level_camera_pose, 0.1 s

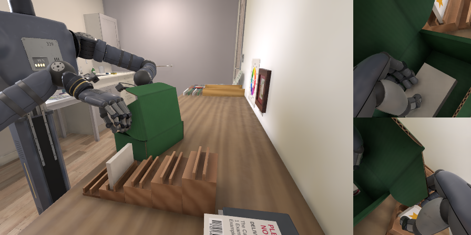R -174 190 494, 27 96 -7, 94 -28 -22, 30, tips 15 24 124, 21 70 126, 4 69 125, -13 70 121, -28 72 109. L -101 262 639, 2 100 -5, -49 5 87, 18, tips 14 -33 124, 21 -67 126, 4 -66 126, -12 -65 121, -28 -67 109. Camera 327, -1 31 95, 100 2 0
R456547374527596493594472478030t500500500i500500500m500500500r500500500l500500500 L475566410502600495451505587018t500500500i500500500m500500500r500500500l500500500

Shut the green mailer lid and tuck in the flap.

R457548381527596493594473479030t500499501i501499499m500501500 L474572412501600497451503587042t500522502i500501500m500500499r500499500l500501500
